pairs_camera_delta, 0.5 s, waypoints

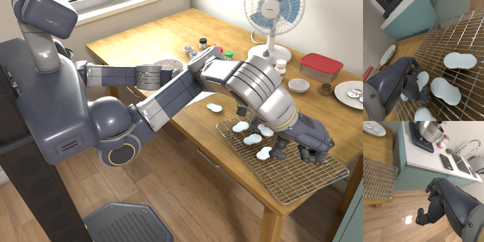R 243 79 640, 7 76 64, 100 -6 -3, 32, tips 15 15 108, 15 80 110, 6 43 74, -10 40 66, -21 39 59. L 305 46 1099, 13 76 63, -98 -1 21, 29, tips 15 -17 107, 16 -79 108, 6 -44 65, -10 -43 57, -22 -42 52. Camera 778, -7 -76 -64

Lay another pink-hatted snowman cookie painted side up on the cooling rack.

R: position x=+0 y=+0 z=+0 rotation rx=+0.0 ry=-0.6 rz=-0.4 grip=+1 thumb thumb_x=+0 thumb_y=-1 thumb_z=+1 index index_x=+0 index_y=+0 index_z=+0 middle middle_x=+0 middle_y=+0 middle_z=+0 ring ring_x=+0 ring_y=+0 ring_z=-1 little little_x=+0 little_y=+1 little_z=-1 | L: position x=-1 y=-9 z=-8 grip=+5 thumb thumb_x=+0 thumb_y=+5 thumb_z=+3 index index_x=-1 index_y=-2 index_z=+2 middle middle_x=+0 middle_y=+0 middle_z=+0 ring ring_x=+0 ring_y=+0 ring_z=+0 little little_x=+0 little_y=+0 little_z=+0
